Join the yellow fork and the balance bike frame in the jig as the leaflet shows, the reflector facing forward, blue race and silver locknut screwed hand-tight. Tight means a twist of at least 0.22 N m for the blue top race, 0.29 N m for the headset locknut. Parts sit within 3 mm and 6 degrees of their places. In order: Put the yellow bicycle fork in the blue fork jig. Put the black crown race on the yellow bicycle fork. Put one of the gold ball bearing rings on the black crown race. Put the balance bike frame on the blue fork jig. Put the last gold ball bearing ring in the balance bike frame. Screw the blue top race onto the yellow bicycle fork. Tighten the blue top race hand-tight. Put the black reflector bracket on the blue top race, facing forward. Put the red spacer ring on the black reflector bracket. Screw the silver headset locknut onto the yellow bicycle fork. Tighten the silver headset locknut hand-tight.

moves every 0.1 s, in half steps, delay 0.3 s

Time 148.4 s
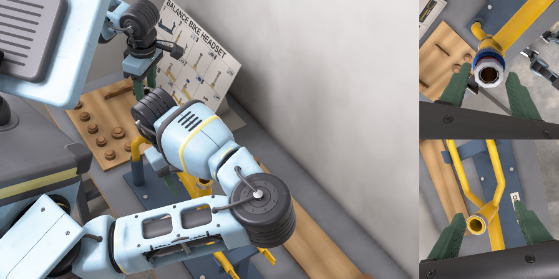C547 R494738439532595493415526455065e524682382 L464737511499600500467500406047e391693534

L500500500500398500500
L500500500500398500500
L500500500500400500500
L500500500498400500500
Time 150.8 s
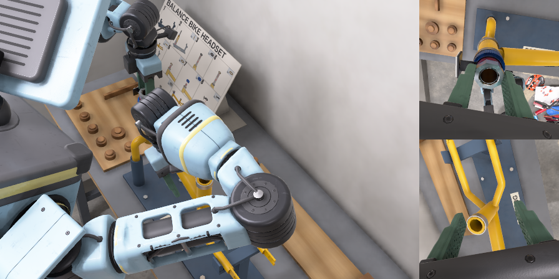C547 R494738439532595493415526455065e524682382 L464737511500600500537500407035e390691534

L498500502502602500500
L498500502502602500500
L498500502502602500500e500498500
L498500502502602498500
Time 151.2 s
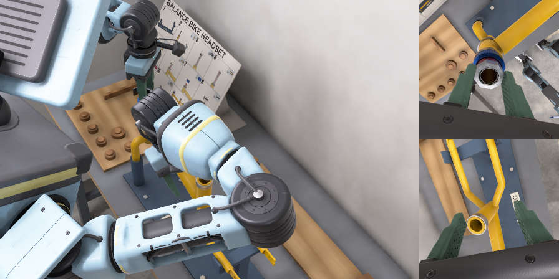C547 R494738439532595493415526455065e524682382 L464737510499600499461499408035e391693534

L498500502502602498500
L498500504504602498500
L500500504504602498500
L498500502502602498500
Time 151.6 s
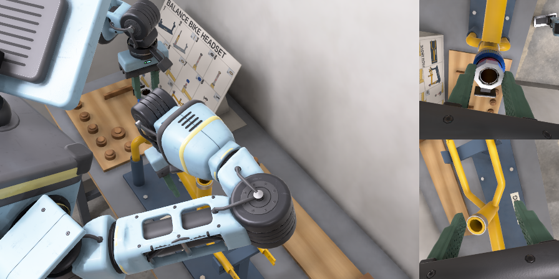C547 R494738439532595493415526455065e524682382 L464737510499600499407499462035e391694534

L500500502502604498500
L500500502502602498500
L500500502502602498500
L500500502502602500500
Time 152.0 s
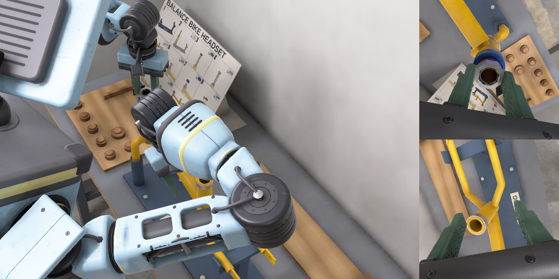C547 R494738439532595494415526455065e524682382 L464738510499600500408499539035e391695534

L500500502502602500500e498498500
L500500502502602500500
L500500502502596500500
L500500502502560500500
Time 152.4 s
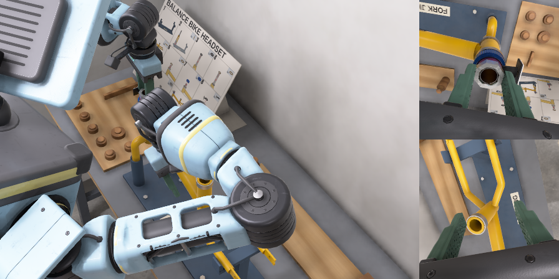C547 R494738439532595493415526455065e524682382 L464738511500600500462500593035e391697534

hold
hold
hold
L500500502502498500515
